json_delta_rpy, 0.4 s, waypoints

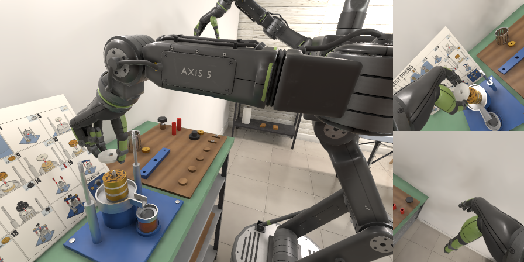R 548 -220 415, 0 0 -100, 100 0 0, 96, tips 15 -12 123, 21 106 124, 4 106 125, -13 107 122, -28 104 102. L 495 527 189, -1 0 -100, -100 9 1, 43, tips 15 -17 124, 24 -75 125, 6 -74 126, -10 -43 56, -22 -42 51. Base. Camera 193 816 416, 32 -85 -41, -93 -37 4

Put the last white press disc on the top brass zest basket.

{"right": {"position": {"x": 0.0, "y": -0.5, "z": -0.1}}, "left": {"position": {"x": -0.5, "y": -1.1, "z": -21.0}, "rotation": {"roll": -0.1, "pitch": 0.0, "yaw": 0.1}, "grip": 0.29, "thumb": {"thumb_x": 1.0, "thumb_y": -14.0, "thumb_z": -2.0}, "index": {"index_x": -0.9, "index_y": 7.4, "index_z": -1.0}, "middle": {"middle_x": 0.0, "middle_y": 7.4, "middle_z": -2.3}, "ring": {"ring_x": -0.1, "ring_y": -0.3, "ring_z": -0.2}, "little": {"little_x": 0.7, "little_y": 0.8, "little_z": 0.9}}}
